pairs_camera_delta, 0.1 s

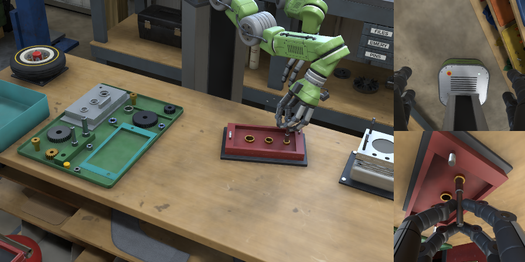R 263 -18 1521, -46 82 34, 44 55 -71, 3, tips 18 -9 146, 18 10 146, -18 5 146, -18 -6 146. L 389 -201 1883, -2 80 60, -84 31 -44, 126, tips 18 74 147, 18 -74 147, -18 -74 147, -18 74 147. Base. Camera 984, 2 -80 -60

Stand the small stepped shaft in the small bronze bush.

R: position x=+0 y=+0 z=-1 grip=-3 thumb thumb_x=+0 thumb_y=+15 thumb_z=-8 index index_x=+1 index_y=-23 index_z=-11 middle middle_x=+0 middle_y=-20 middle_z=-11 ring ring_x=+0 ring_y=+20 ring_z=-10 | L: rotation rx=-0.1 ry=+0.0 rz=+0.0 | base forward=+0 left=+0 turn_left=+0.0
